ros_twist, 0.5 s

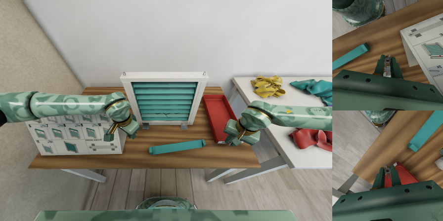R 382 -300 831, 0 0 -100, 55 84 0, 17. L 410 164 843, 0 0 -100, 55 83 0, 17. Base. Head 0 50. Camera 162 0 1321, 64 0 -77, 0 -100 0

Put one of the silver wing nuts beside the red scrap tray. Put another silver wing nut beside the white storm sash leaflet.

right_twist: {linear: {x: -0.043, y: -0.029, z: -0.146}, angular: {x: 0.00, y: 0.00, z: 0.00}}
right_gripper: {position: 0.000}
left_twist: {linear: {x: 0.007, y: -0.001, z: -0.169}, angular: {x: 0.00, y: 0.00, z: 0.00}}
left_gripper: {position: 0.000}
cmd_vel: {linear: {x: 0.000, y: 0.000}, angular: {z: 0.000}}
head: {pan: 0.00, tilt: 0.00}
